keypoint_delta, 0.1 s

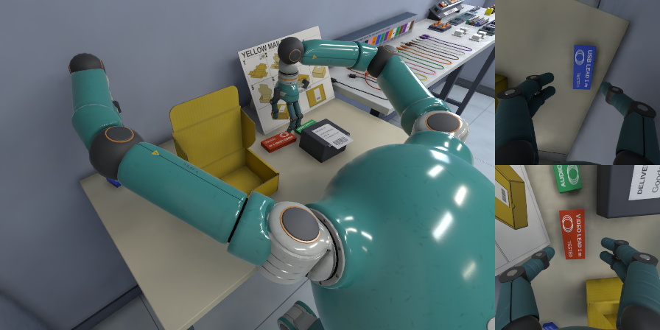R 123 545 797, 1 100 0, 55 0 -83, 69, tips 0 -44 146, 12 43 147, -12 43 147. L -370 527 632, 0 100 -1, -81 0 59, 68, tips 0 43 145, 12 -43 147, -12 -42 147. Base. Camera 1444, 0 68 73, 100 0 0

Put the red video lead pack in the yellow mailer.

R495531503496500504501500496t500499500i500501500m500500500 L500500500496500503503500498t500500500m500499500 B500500500
